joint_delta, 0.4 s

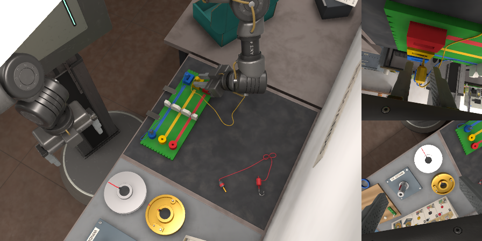R joints 118 17 -96 131 -74 22 -153, 373 -103 393, 0 0 -100, 0 100 0, 110. L joints 72 38 -132 76 -68 43 -41, 283 372 57, -77 -26 -58, 32 -95 0, 27. Torso joints 866. Base. Camera 799 -107 1166, -36 26 -90, 66 75 -5

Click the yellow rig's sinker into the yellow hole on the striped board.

R499500500499500499500500 L500502501502501498502500 B500500500
